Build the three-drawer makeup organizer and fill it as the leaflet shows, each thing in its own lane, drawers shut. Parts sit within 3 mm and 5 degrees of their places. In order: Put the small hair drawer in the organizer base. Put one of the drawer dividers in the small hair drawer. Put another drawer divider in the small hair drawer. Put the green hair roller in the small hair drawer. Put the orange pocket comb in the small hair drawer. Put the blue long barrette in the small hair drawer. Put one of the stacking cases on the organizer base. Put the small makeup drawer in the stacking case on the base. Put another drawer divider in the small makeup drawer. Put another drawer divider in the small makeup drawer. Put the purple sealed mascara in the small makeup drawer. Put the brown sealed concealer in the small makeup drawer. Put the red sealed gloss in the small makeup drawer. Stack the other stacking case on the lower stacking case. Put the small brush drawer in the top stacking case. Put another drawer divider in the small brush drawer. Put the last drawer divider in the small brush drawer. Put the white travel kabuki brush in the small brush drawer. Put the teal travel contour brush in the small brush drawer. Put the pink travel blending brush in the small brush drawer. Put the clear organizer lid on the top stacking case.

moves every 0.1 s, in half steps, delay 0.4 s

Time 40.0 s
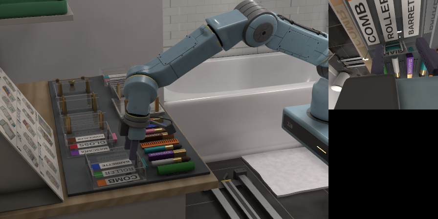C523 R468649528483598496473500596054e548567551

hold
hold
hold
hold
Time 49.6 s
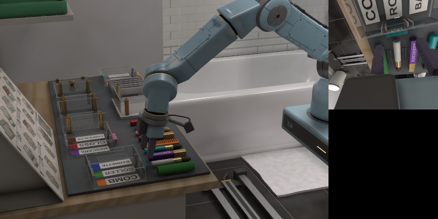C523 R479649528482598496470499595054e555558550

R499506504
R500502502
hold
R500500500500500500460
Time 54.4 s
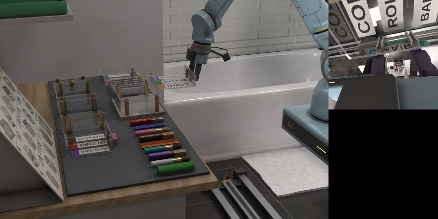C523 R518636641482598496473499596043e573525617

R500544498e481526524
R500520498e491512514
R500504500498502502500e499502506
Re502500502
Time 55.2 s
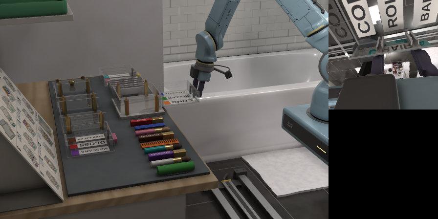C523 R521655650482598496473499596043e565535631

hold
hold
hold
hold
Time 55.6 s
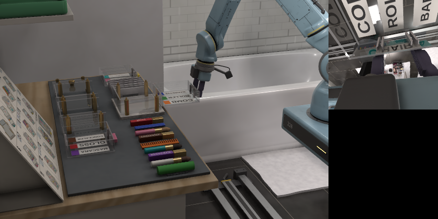C523 R521654650482598496474500596043e565535631

hold
hold
hold
hold
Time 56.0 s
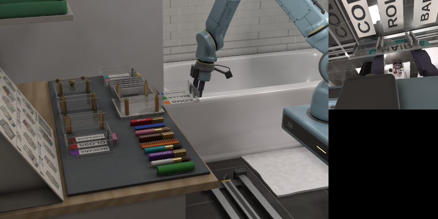C523 R521654650482598496474500596043e565535631

hold
hold
hold
hold
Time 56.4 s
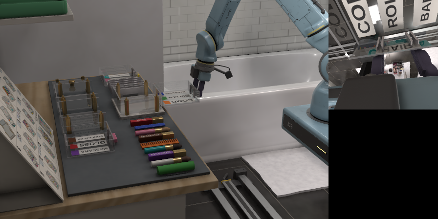C523 R521654650482598495474500596043e565535631

hold
R498500500
R485500497500498500500
R470502494
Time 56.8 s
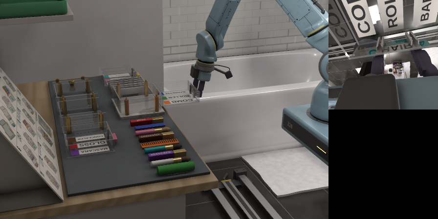C523 R521654650482598495474500596043e565535631

R450502488
R438500484
R428500480
R426500479
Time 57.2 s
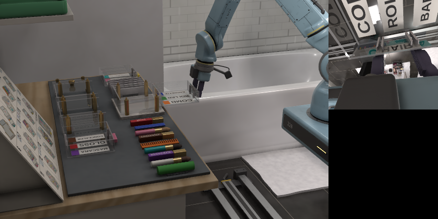C523 R520655650482598495473500596043e564535630

R424500479
R424498479
R437500482
R454500485
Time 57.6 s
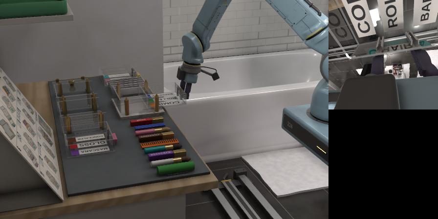C523 R507655647482598495473500596043e557539625

R470500492
R481502496
R491502498
R495502497500498500511
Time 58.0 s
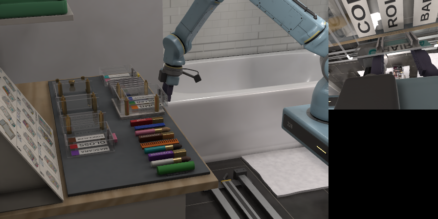C523 R492655642482598495473500596043e550546619

hold
hold
hold
hold
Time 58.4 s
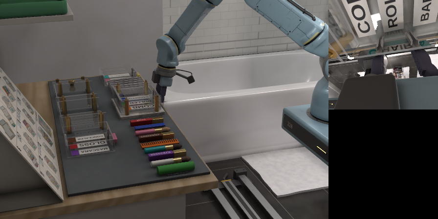C523 R487655641482598496473499596043e547548617

hold
hold
hold
hold
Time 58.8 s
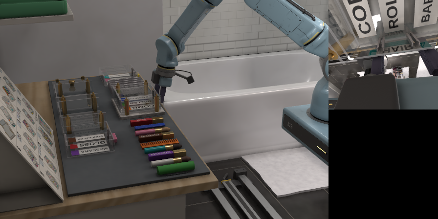C523 R487655641482598496472499596054e547548617

hold
hold
hold
hold
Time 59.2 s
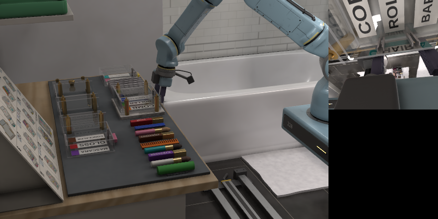C523 R487655641482598496472499596054e547548617

hold
hold
hold
hold
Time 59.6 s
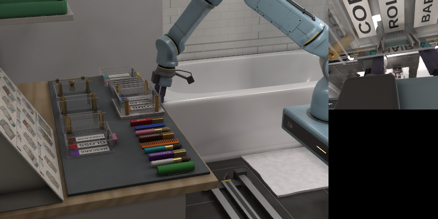C523 R487655641482598496472499596054e547548617

hold
hold
hold
hold
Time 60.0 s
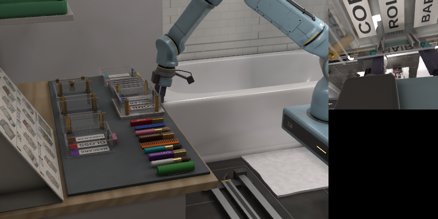C523 R487655641482598496472499596054e547548617

hold
hold
hold
hold
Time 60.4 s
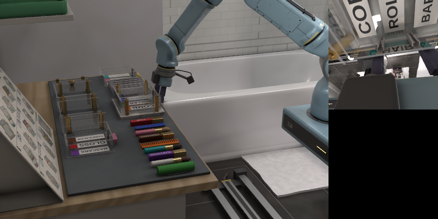C523 R487655641482598496472499596054e547548617

hold
hold
hold
hold
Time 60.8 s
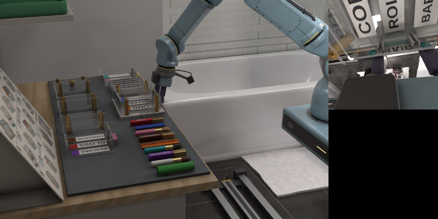C523 R487655641482598496472499596054e547548617

hold
R502480498
R502458498
R500440500
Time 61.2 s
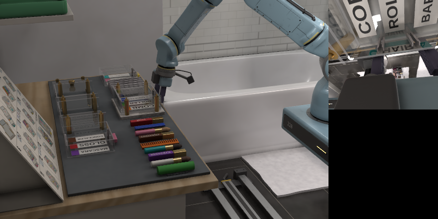C523 R487655641482598496472499596054e547548617

R495436507500500498500
R480442531501500494500
R464458552502500491460
R451474571504500489460
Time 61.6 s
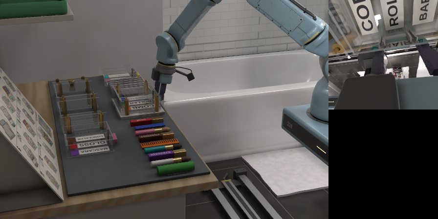C523 R487651640482598496472499596054e549546616

R447484580503500487460
R449500578501500487466
R450512574502502489500
R458528562502502491500
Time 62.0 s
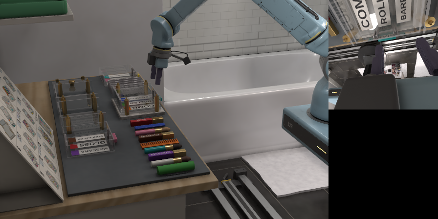C523 R483639646485599497472499596053e550544616

R465546550502500491500
R479554535
R489546517
R496526503
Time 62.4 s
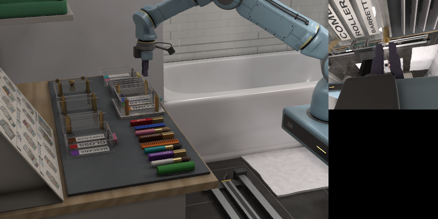C523 R472638663495600499473499596008e541560625

R500512498
hold
hold
hold
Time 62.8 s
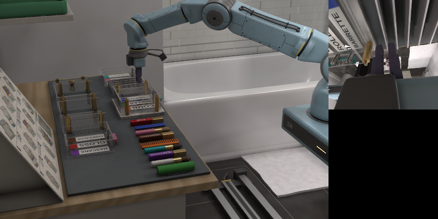C523 R467648670499600500473500596008e536576632

hold
hold
hold
hold
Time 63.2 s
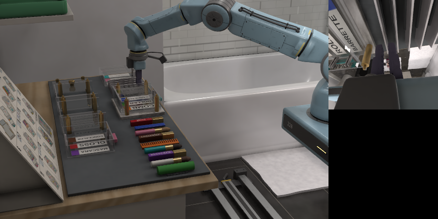C523 R467649670499600500473499596008e535577632

hold
hold
hold
hold
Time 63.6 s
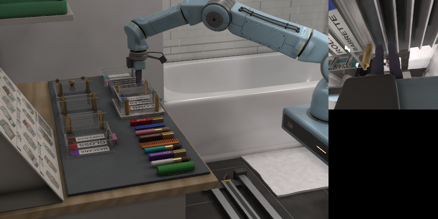C523 R467649670499600500473499596008e535577632

hold
hold
R487502497
R474506493502500500500
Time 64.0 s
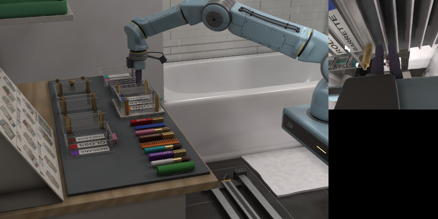C523 R467649670499600500473499596008e535577632

R474518493
R483528495
R490528502
R496522503
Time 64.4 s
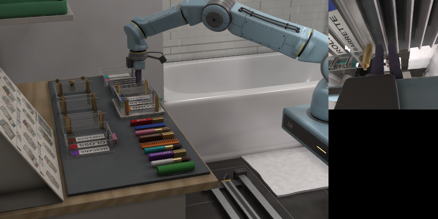C523 R466649670499600500473499596008e535578632

R498510502
hold
hold
R500498502500500500491
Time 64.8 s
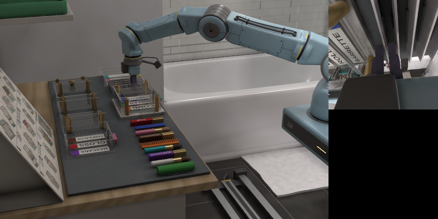C523 R461654669499600501472499596008e533586632

hold
R500500500
hold
hold
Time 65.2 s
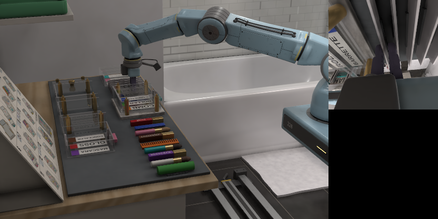C523 R461656669499600501472499596008e532587633

hold
hold
hold
hold
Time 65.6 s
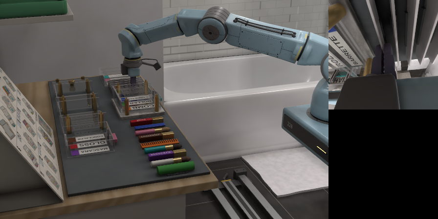C523 R461655669499600501472499596001e533587633

hold
hold
hold
hold
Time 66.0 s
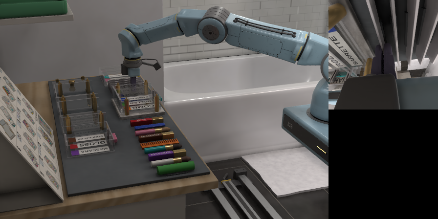C523 R461655669499600501472498596001e533587633

R500478500
R502454498
R503426493
R505412483
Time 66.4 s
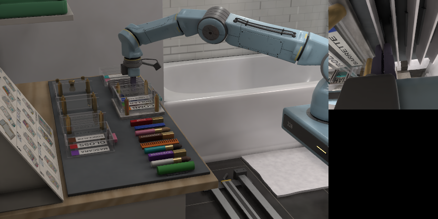C523 R461655669499600501472498596001e533587633

R511414455
R518432427498500502500
R520460408499500504500e523408426
R524486401499500506500
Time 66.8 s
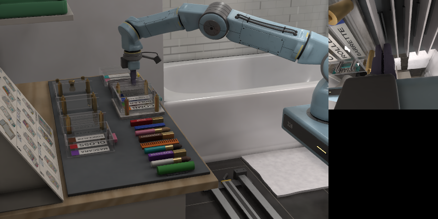C523 R461646669499600501473499596001e534582632

R524510399499500506500
R523524412499500504500
R514532440
R508530468
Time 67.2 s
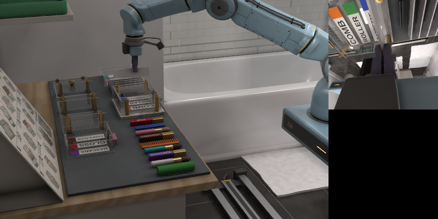C523 R465632655497600500473499596001e538563621

R502520491
hold
hold
R500500500
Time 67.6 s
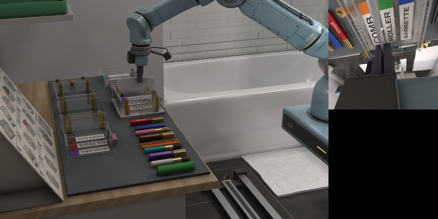C523 R469636637493600500473498596001e542553609

hold
hold
hold
hold
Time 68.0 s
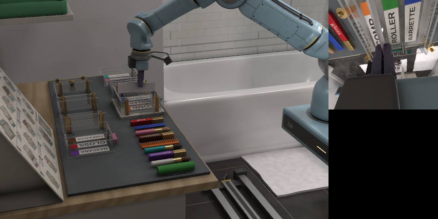C523 R470638636493600500473499596001e541554608

hold
hold
hold
hold
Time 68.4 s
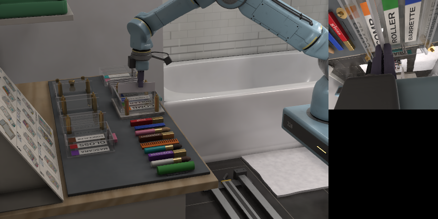C523 R470638636493600500473499596001e541554608

hold
hold
hold
hold
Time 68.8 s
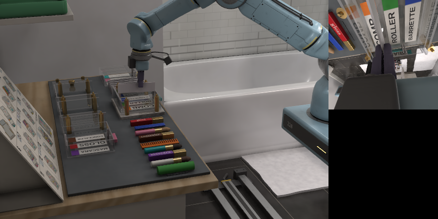C523 R470638636493600500473499596001e541554608

hold
hold
hold
hold
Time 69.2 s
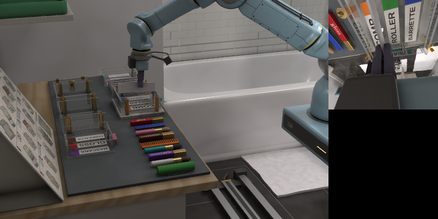C523 R470638636493600500473499596001e541554608

hold
R500502500
R502508502498500502500
R507514505
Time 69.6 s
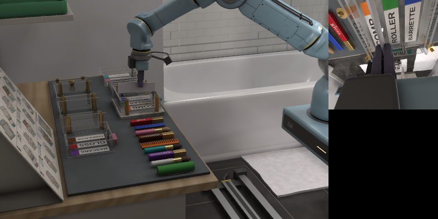C523 R470638636493600500473499596001e541554608

R509516506
R511518502
R506518501501500496500
R502516502503500493500
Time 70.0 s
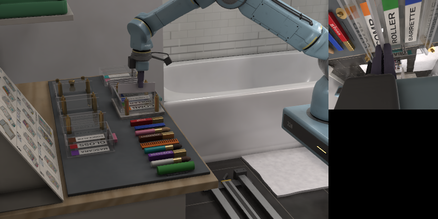C523 R470639636493600499473499596001e541554609

R498518500502500491500
R498516498502500491500
R495522497
R493526497
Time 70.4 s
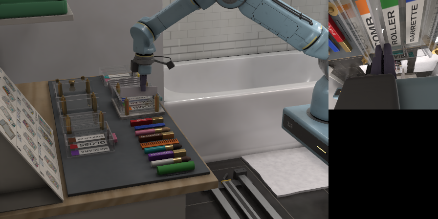C523 R472643637493600499473499596001e541555609

R496524499
R498516500
hold
R500502500
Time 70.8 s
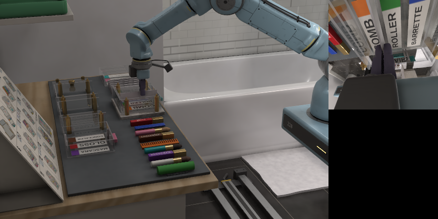C523 R471647636499600501473499596001e538559608

hold
hold
hold
R500502500500500500510
